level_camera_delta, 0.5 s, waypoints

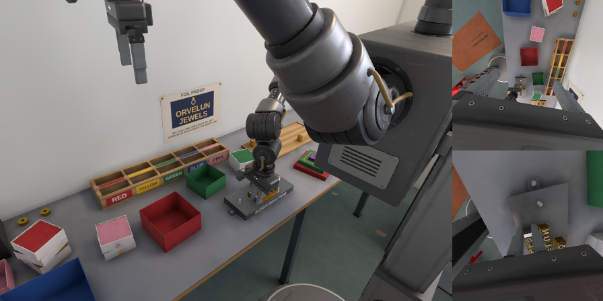R 132 654 697, -5 100 6, -65 -8 76, 17. L -177 177 551, 0 100 0, -49 0 87, 110. Base. Camera 703, 2 55 83, 100 -4 0

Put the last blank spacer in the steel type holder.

R498508503493500495483 L500500501 B500500500
